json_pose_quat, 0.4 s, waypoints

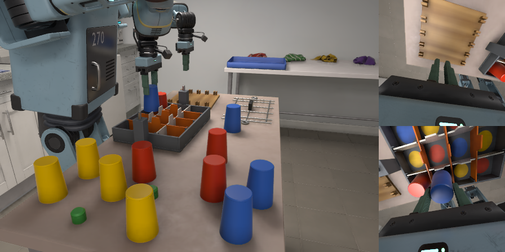R 237 10 132, 0 0 -100, -26 -97 0, 53. L 331 334 156, 0 0 -100, -18 -98 0, 13. Base. Camera 483 -964 386, -10 92 -37, 99 10 -1
{"right": {"position": [0.237, 0.010, 0.132], "rotation": [0.001, -0.991, 0.130, 0.000], "gripper": 0.053}, "left": {"position": [0.331, 0.334, 0.156], "rotation": [0.002, 0.996, -0.088, 0.000], "gripper": 0.013}, "base": [0.000, 0.000, 0.000]}

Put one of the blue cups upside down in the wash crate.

{"right": {"position": [0.237, 0.009, 0.090], "rotation": [-0.001, -0.992, 0.126, 0.001], "gripper": 0.050}, "left": {"position": [0.332, 0.334, 0.155], "rotation": [0.003, 0.996, -0.091, 0.002]}}
